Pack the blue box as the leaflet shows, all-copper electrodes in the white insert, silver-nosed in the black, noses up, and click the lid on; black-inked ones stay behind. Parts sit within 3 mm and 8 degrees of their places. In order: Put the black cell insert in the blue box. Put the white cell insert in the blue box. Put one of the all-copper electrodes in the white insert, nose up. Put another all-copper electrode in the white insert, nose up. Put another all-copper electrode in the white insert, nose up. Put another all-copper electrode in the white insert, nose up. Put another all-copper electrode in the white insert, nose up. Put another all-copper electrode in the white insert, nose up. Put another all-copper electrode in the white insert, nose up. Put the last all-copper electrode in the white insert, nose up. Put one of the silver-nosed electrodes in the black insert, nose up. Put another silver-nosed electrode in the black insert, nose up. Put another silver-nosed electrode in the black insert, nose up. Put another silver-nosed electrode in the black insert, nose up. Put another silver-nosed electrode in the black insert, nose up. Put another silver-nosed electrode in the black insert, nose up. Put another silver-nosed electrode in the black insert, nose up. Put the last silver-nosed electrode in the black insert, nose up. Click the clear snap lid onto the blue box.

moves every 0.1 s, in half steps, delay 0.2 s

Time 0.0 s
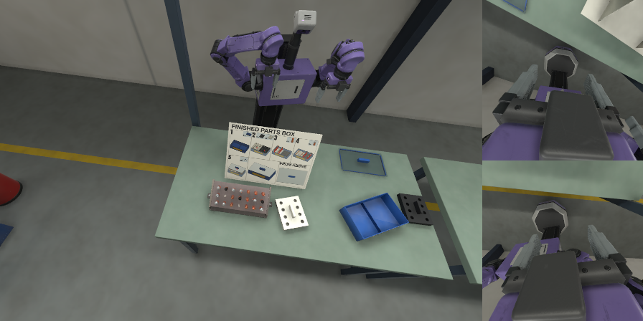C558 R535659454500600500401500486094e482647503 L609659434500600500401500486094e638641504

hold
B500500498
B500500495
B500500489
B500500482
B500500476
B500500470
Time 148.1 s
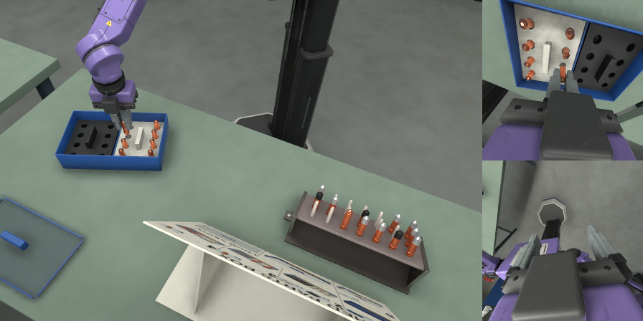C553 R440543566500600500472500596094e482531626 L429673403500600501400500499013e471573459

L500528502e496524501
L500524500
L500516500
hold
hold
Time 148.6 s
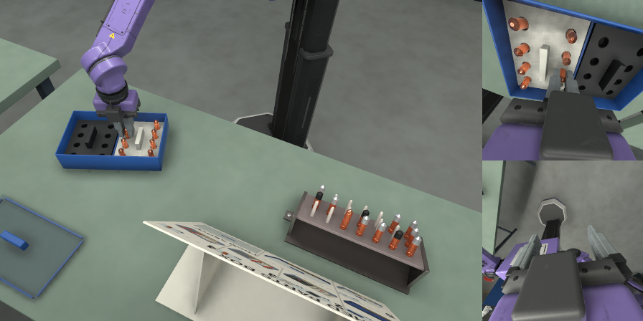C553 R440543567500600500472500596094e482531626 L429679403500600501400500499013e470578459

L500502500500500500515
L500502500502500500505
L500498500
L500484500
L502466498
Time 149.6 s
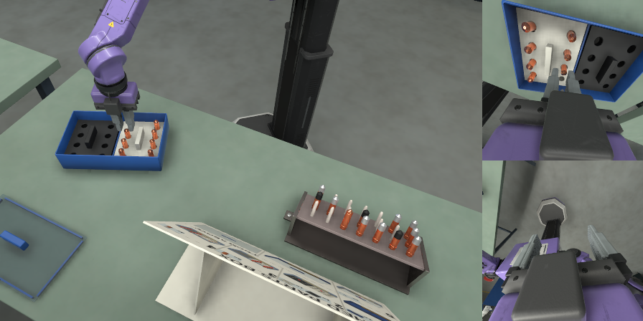C553 R440543567500600500472500596094e482531626 L433666399499600499400499501018e472569460

L614472415487512503500e516462483
L618482414487512503500e516468473
L619484416485512503500e518470467
L621484417485512503500
L622484421485512501500
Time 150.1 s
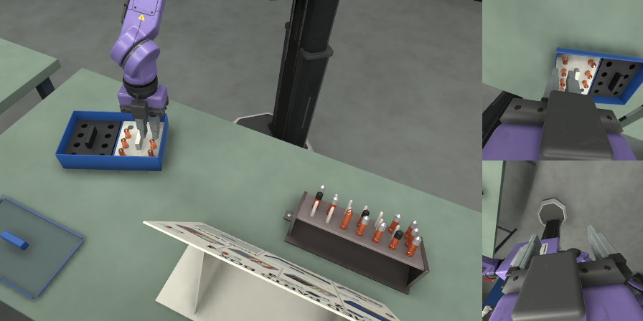C553 R440543566500600500472500596094e482531626 L456661382496599490400497509018e475561456

L624484424485512503500
L627486428485512503500e532470448
L629486431483512502500
L630484435483512502500
L631484437483512502500
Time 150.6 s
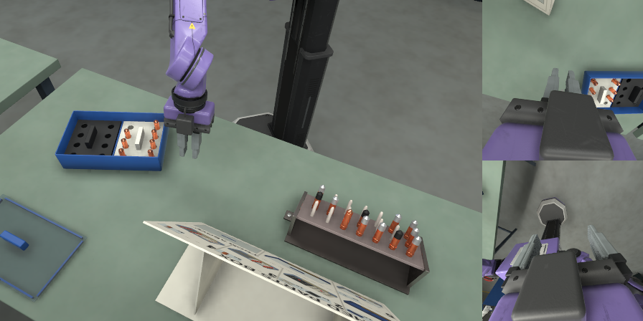C553 R440543566500600500472500596094e482531626 L479658368493598481402496517018e482554446

L633484440485512503500e560468434
L634484444485512503500
L635484447485512503505
L634484450485512503500
L636484453485512503497e584480439
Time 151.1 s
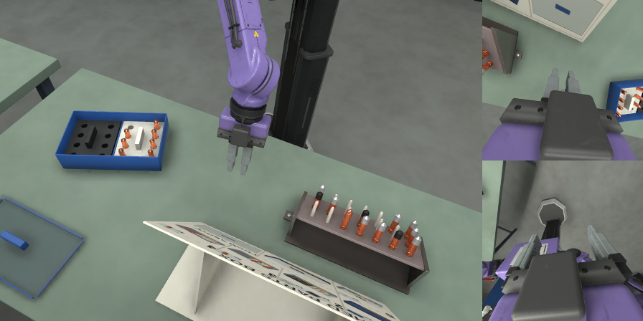C553 R440543566500600500472500596094e482531626 L506655356489595471404496526023e495547432

L637484457485512503500e583486443
L638484460485512503500e584490447
L639484464483510502500e587494450
L639484466485510503500
L634488469485510503500
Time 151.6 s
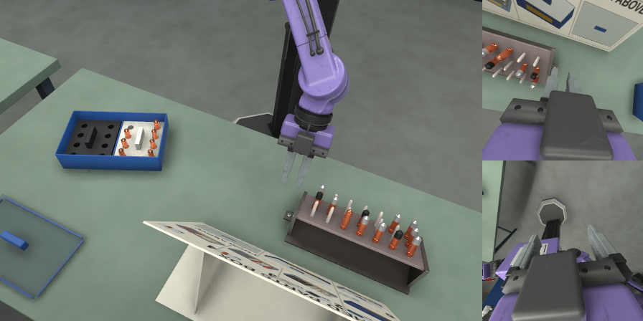C553 R440543566500600500472500596094e482531626 L538651346483591461406497535020e513544420

L622496470487510501500
L597510471489508502504
L570520471492506500500
L541524474494504501497
L519522482
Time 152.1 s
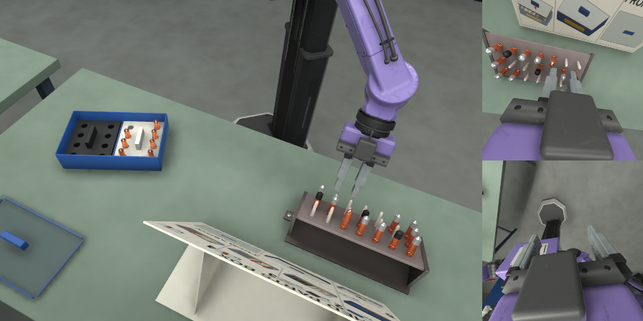C553 R441543567500600500472500596094e482531626 L558652341479587456409499541024e529546412

L505516489
L499508494
hold
hold
hold
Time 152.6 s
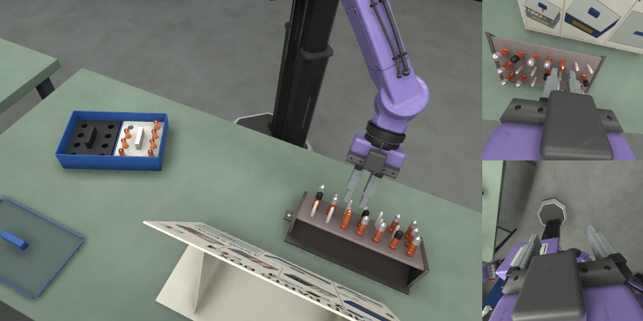C553 R440543566500600500472500596094e482531626 L560655338479587455409499541021e532549409

L498502498498500500500
L497504495
L496512491
L495522487
L494532482
L492538482e502532482
L492534482e501528486
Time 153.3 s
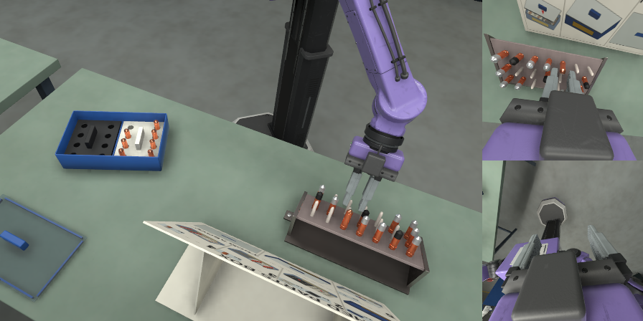C553 R440543567500600500472500596094e482531626 L560657337479586454409500542021e533552408

L493528486
L496516491
hold
hold
L500500500500500498479
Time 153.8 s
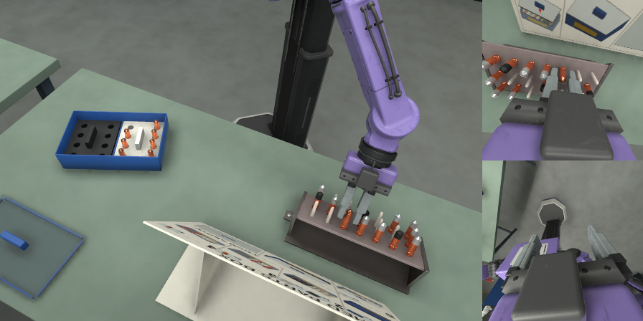C553 R440543566500600500472500596094e482531625 L558663333479587454409500542021e534556405

hold
hold
hold
hold
hold
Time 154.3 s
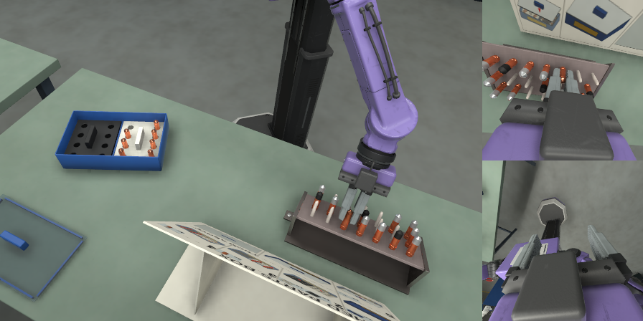C553 R440543566500600500472500596094e482531625 L558663333480587455409500542013e533556405

L503486507
L507470514
L512446527
L512430538
L493420548500498500500
L466422552504496499500
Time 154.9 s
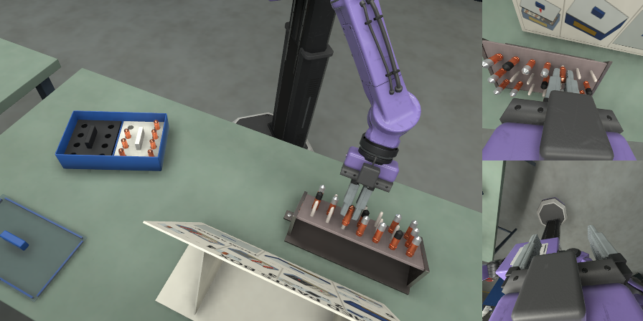C553 R440543566500600500472500596094e482531625 L559658336480587455409500542013e532551408

L425440551509492498500
L391458545513490499500e410462564
L369476542515490497500e401476566
L361486542515490497500e399486567
L359492544515490497500e404494571
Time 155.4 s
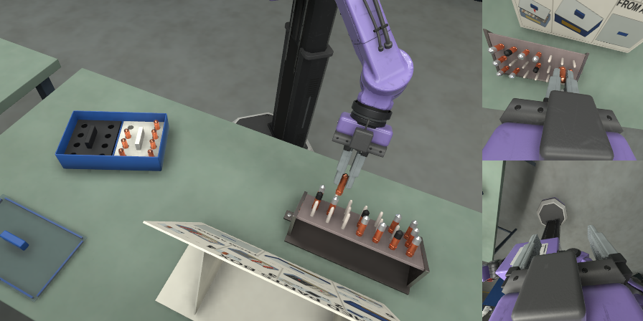C553 R440543567500600500472500596094e482531625 L548645345482589457407500537013e517541421

L360494548515488497500e407500573
L361496553517488498500e413508577
L363496553517488498500e417514578
L364500557515488497500e423518579
L366502558515488497500e429522578
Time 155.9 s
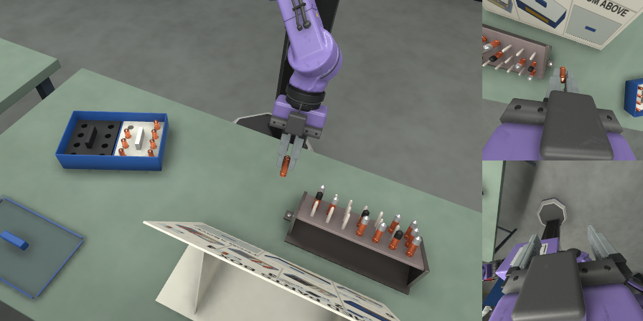C553 R440543566500600500472500596094e482531626 L517643356488593467404498529013e498541436

L367506562515488497500e438524576
L368508565515488497500e446528574
L370510569515488497500e453528571
L373512572515488497500e458530566
L373514574515488497500e464530561
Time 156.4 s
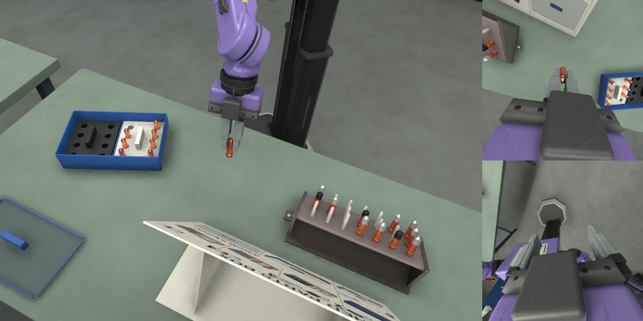C553 R440543566500600500472500596094e482531626 L489644368493597475402498520013e485546452

L374516576515488499500e469530556
L378518579515488499500
L379520581515488499500e489514532
L382522584515488497500e496504516
L384524586515488497500e501500504
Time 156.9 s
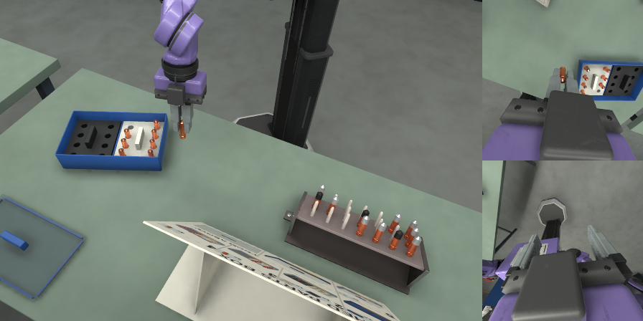C553 R440543566500600500472500596094e482531626 L466647382496599484401498512013e478552463

L386526587515488497500e498504500
L387528589515488499500e495510495
L395534585515490499500e489522495
L404538579513490499500
L426544563
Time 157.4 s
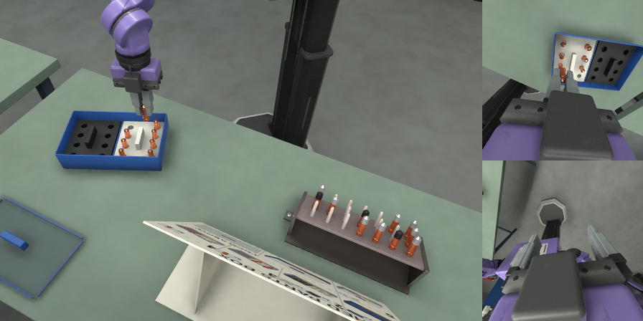C553 R440543566500600500472500596094e482531626 L442652400499600494400499504013e478553464

L447548545506494499500
L469542528
L485532513
L495520505
L500512502
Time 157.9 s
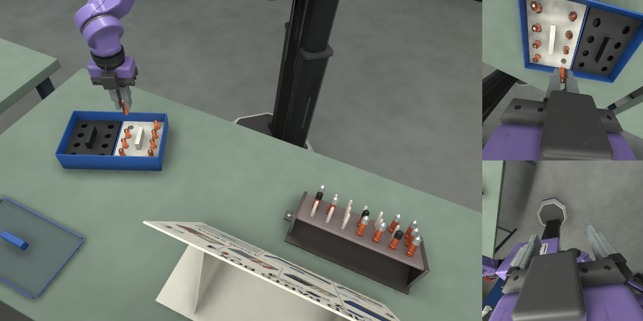C553 R440543566500600500472500596094e482531626 L428662410500600499400500499013e474561464

hold
L500502500
hold
hold
hold
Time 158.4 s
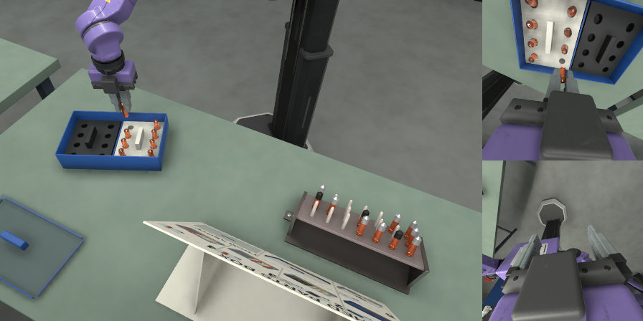C553 R440543567500600500472500596094e482531626 L428663411500600499400500499013e474562464

L502510500502500500500
L503522503504500501500
L503540503
L502550502
L500552502
L500548502
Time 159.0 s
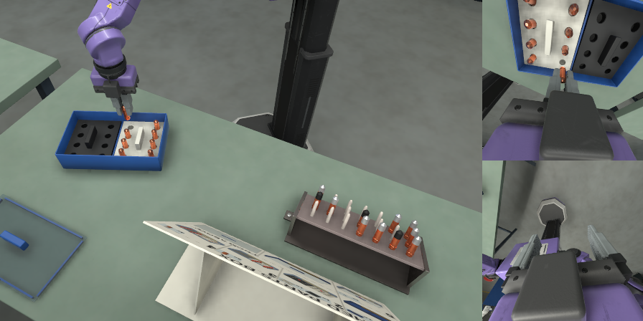C553 R440543567500600500472500596094e482531626 L429669411500600501400500499013e473564462

L500540502
L502534500
L500528500
L500524500
L500516500
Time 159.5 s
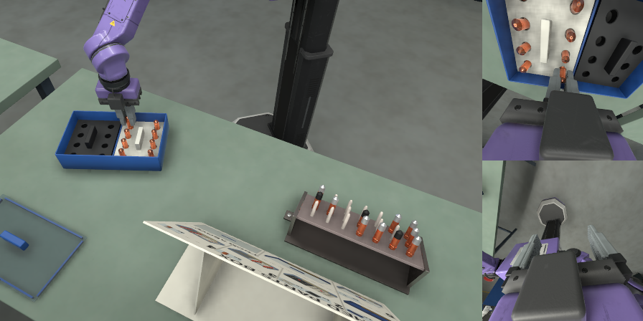C553 R440543567500600500472500596094e482531626 L429678411500600501400500499013e472569460

L500508500
hold
hold
hold
L500500500500500498514
L500500498500500498505
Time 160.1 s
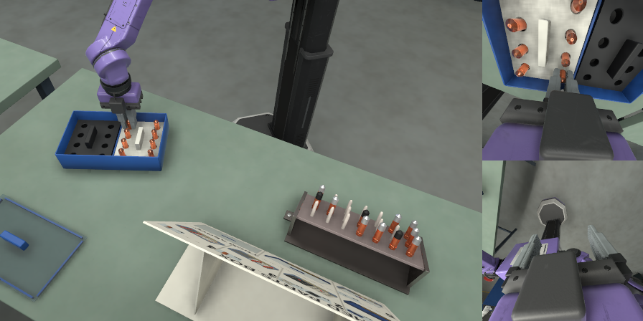C553 R440543567500600500472500596094e482531626 L429679411499600501400499499013e472571459

hold
hold
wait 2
L500494500
L500482500e500492508
L500462500e503478513
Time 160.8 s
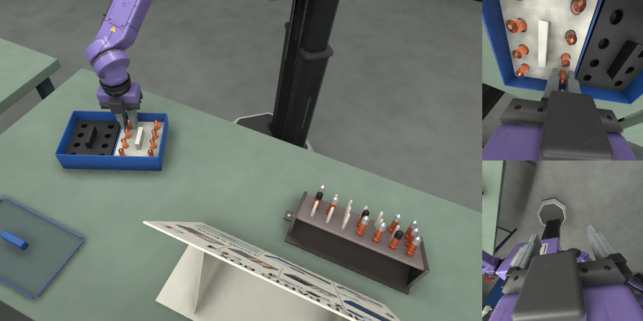C553 R440543566500600500472500596094e482531626 L429679411500600501400500499018e471571459

L500440500e509462516
L500420500e514448518
L500404500e518442519
L502402500e518444519
L500410498
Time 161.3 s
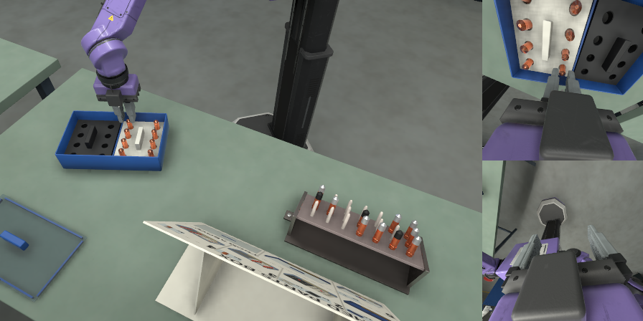C553 R440543566500600500472500596094e482531626 L428669411500600501400500499018e473564462

L502428498
L500448500
L500466500
hold
hold
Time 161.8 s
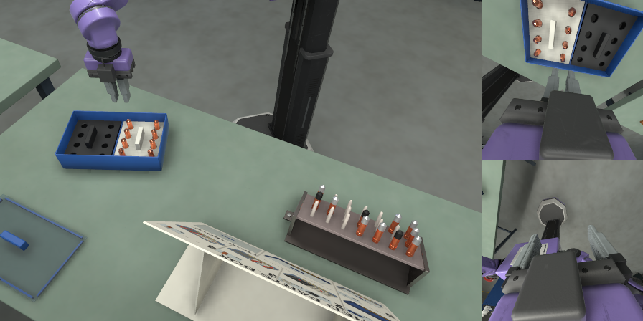C553 R440543567500600500472500596094e482531626 L429653411500600501400500499018e476555465

hold
hold
B502500504
B507500515
B515500532
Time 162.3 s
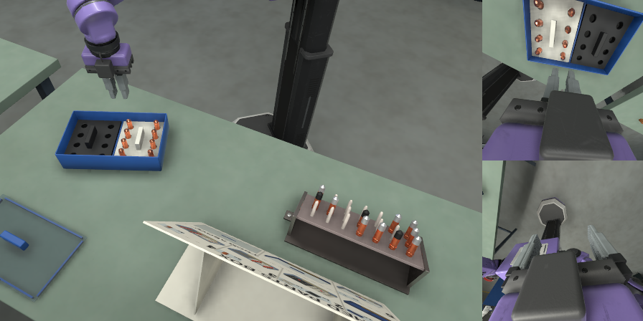C553 R440543566500600500472500596094e481531625 L429652411500600501400500499018e477555464

L499504496 B523501549
R490502490 B529502562
L498506491502500500500 B533502569
B534502571
B533502570
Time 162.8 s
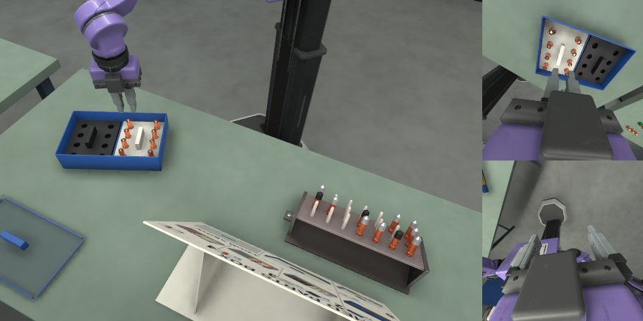C553 R427543548500600500458500591094e455531609 L439652392500600501401500484018e479555450

B530502565
B526501554
B519501539
B511501523
L499496506 B504500505
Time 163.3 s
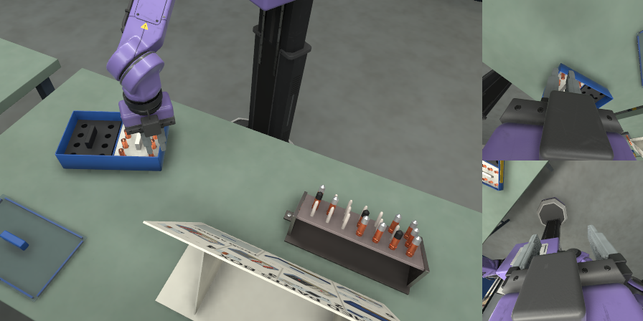C553 R412543515500600500439500579094e428530584 L459652366499600502407500462018e485555433

R506498512 B501500486
B500500468
R500500508 L495498505 B500500452
B499500440
B500500432
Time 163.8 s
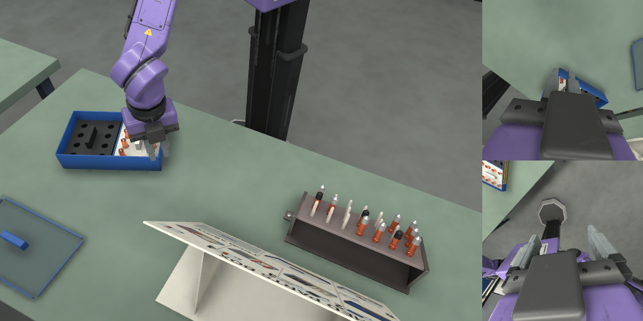C553 R411542517500600500441500581094e431531589 L454652367499600502406500465018e478555435

R501500504 L498500502500502500500 B500500428
B500500428
B499500432
L502498500 B500500441
B500500454
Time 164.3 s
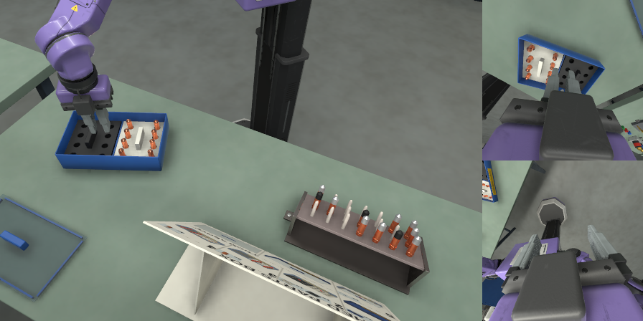C553 R413543544500600500463500593094e451531608 L417652388500600502401500490018e458555447

R499500496 L501500496 B500500469
R499500494 L501502494 B500500486
R500498492 L506500493500498500500
hold
L502500498
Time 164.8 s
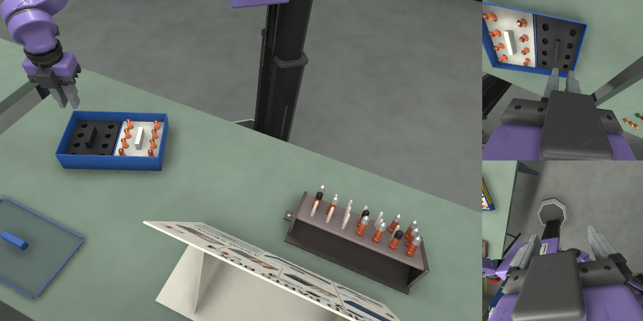C553 R417543557500600500474500597094e459531614 L401652401500600502400500502018e451555453

hold
hold
hold
hold
hold
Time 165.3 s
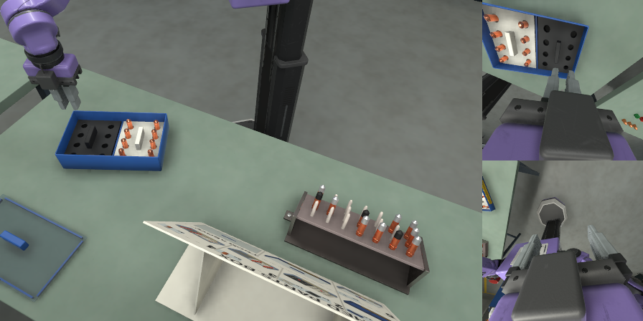C553 R416543556500600500474500597094e459530614 L402652401500600502400500501018e451555453

L514496493
L530492486498502500500
L555482474496502501500
L578476462496504501500
L599470451494504501500
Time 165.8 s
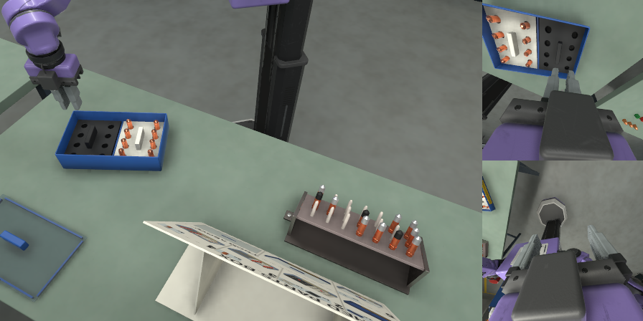C553 R416543556500600500474500597094e459530614 L406651399500600501400500502018e452553453

L616466442494506501500
L622466440493506503500e536450494
L627466438493506503500
L626466440492506500500
L626466440492506500500
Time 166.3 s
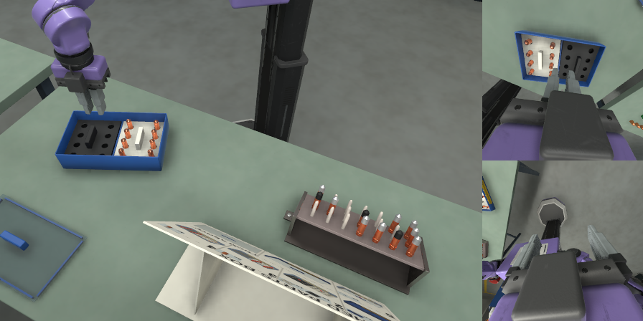C553 R417543556500600500474500597094e459530614 L428644388498600496400498506018e459542452

L628468441492506500500
L630470441492506500500
L630470441492506500500e547464472
L630472443492506500500e547468472
L629472445489506502500e550470468
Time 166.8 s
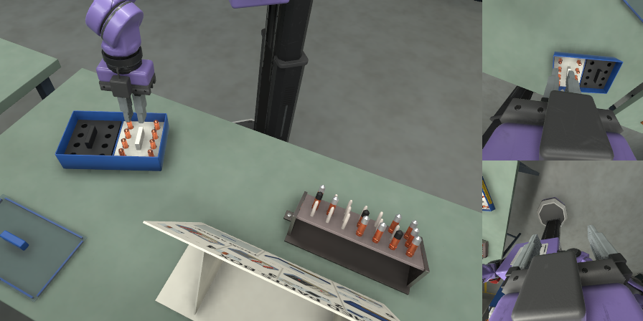C553 R416543556500600500474500597094e459530614 L452638377497600491400498510018e469533447

L629474445489506502500
L631474446489506502500
L633476446490508500500
L635480449490508500500
L634482450487508501500
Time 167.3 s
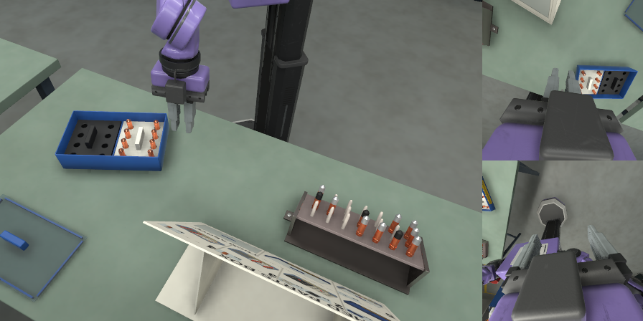C553 R416543556500600500474500597094e459530614 L478633365494599485401497514018e482526439

L636486453487508501500e567486460
L637490455487508501500e550496460
L638494460487510501500e534506457
L637498463485510503504e533510454
L639504468483510502500e536514449
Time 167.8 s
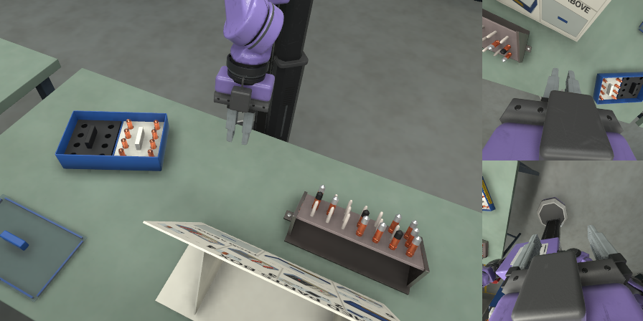C553 R417543556500600500474500597094e459531614 L509630355491597477402496521018e495524430

L639514476481512502500e541518444
L636530490481512502500e550522442
L628546504479514503500e555528439
L611566527479514503500e555532437
L591582543479514503500e550542433
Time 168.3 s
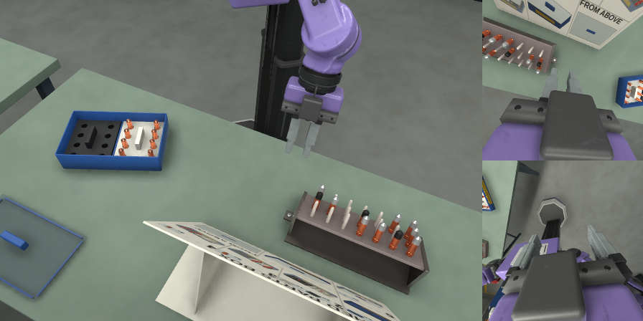C553 R417543556500600500474500597094e459531614 L537634352486593467405497530022e504527419

L566592552479514501503e539552429
L547594547481512502500e527566426
L529586535485510501500e515568432
L518574519490506500496e509566441
L509554506e503550458
